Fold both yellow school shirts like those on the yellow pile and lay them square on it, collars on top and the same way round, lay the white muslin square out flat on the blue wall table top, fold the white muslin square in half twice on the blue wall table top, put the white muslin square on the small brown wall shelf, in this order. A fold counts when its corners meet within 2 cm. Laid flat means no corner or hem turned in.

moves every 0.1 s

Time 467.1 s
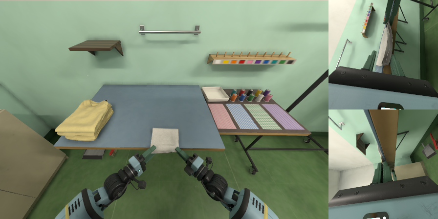C543 R521633317431500573500600500003e610618223 L494631319568500573500600500039e405620221 E500543

L500500500500500500494
L500499499
L500499499500500500495
hold
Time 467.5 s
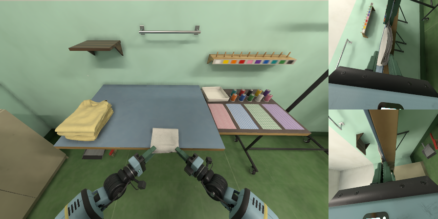C543 R521633317431500573500600500003e610618223 L494631318568500573500600500028e405620221 E500543

L500500499500500500494
L500499499
L500499499
hold
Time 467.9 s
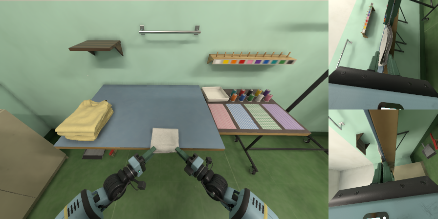C543 R521633317431500573500600500003e610618223 L494631318568500573500600500022e405620220 E500543

hold
hold
L500501501500500500495
L500501502500500500489
hold
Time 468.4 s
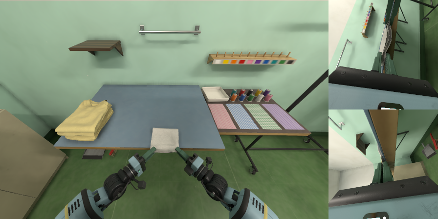C543 R521633317431500573500600500003e610618223 L494631319568500573500600500011e405620221 E500543

L499500501
hold
hold
L500500500500500500496
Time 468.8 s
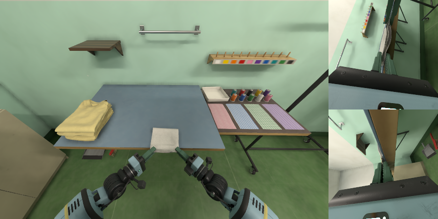C543 R521633317431500573500600500003e610618223 L494631319568500573500600500005e405620221 E500543

hold
L500500500500500500504
hold
L500500500500500500495
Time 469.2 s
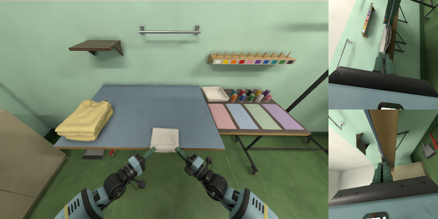C543 R521633317431500573500600500003e610618223 L494631319568500573500600500006e405620221 E500543

hold
hold
hold
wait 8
R500496500498500500500 L501497500498500500500
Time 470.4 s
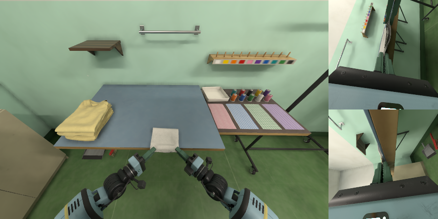C543 R521633317431500573500600500003e610618223 L494631319568500573500600500003e405620221 E500543

R500492500496500500500 L501493500496500500500
R500490500495500500500 L501490500495500500500
R500490500494500500500 L500489500494500500500
R500489502493500500500 L500488501493500500500
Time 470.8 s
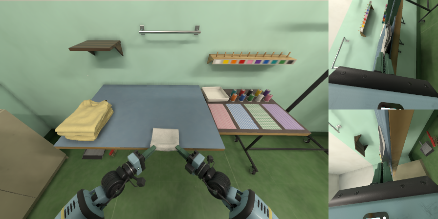C543 R521629318431506572500600491003e608620219 L494627319568506573500600491003e408622218 E500543

R500488503491500500500 L500488503491500500500
R500486506490500500500 L501486506490500500500
R500485508490500500500e484507503 L500486508490500501500
R499485509491500500500e487505509 L500485510490500501500
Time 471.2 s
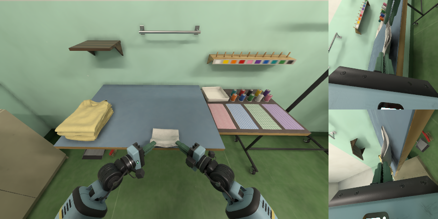C543 R521622320431517571500597477003e600623217 L494621322568517571500597477003e414624217 E500543

R500485510491500500500e486505512 L500485510491499500500
R500484511492500500500 L500484511492499500500
R500482511493500500500 L500483511493500500500
R500482512493500500500 L500482513493500500500
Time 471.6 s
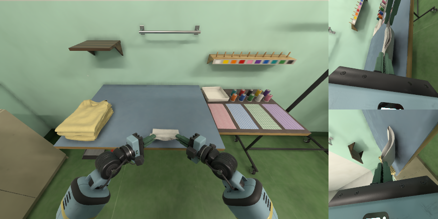C543 R521615325431525568500594465003e595625223 L494613326568525569500594466003e420626223 E500543

R500482513493500499500 L501482514493500500500
R499482514494500499500 L500482515493500500500
R499482514494500500500 L500482514494500500500
R500482513493499500500 L500482513494500500500
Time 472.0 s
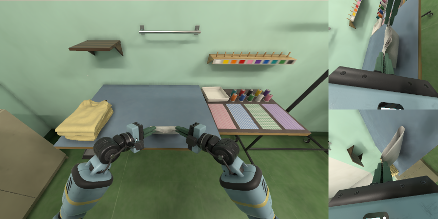C543 R520607331431532565500590456003e591625233 L494605332568532566501590456003e424625234 E500543

R500482512494499500500e499493528 L500481512494500500500
R500482511496500500500e499493524 L500481512496500500500
R500481510 L500482511
R500481509 L500482510
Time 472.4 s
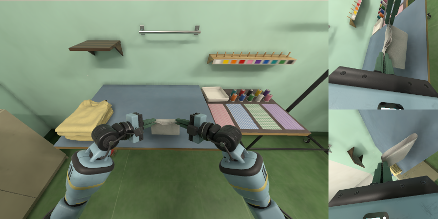C543 R521599336431535564501588452003e590622244 L494597337568535565501588452003e426623245 E500543

R500481509 L500481509
R500481509 L500481509
R500482508 L500482508
R500482507 L500482507
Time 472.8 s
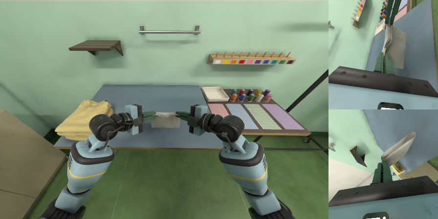C543 R521591340431535564500588452003e588620252 L494589341568535565501588452003e427620252 E500543

R500483506 L500483507
R500490504 L500490505
L500497501
R500499500
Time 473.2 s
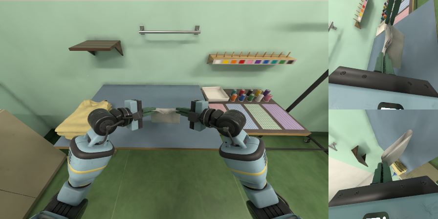C543 R521588341431535564501588452003e588618256 L494585342568535565501588452003e428618256 E500543

hold
hold
hold
hold
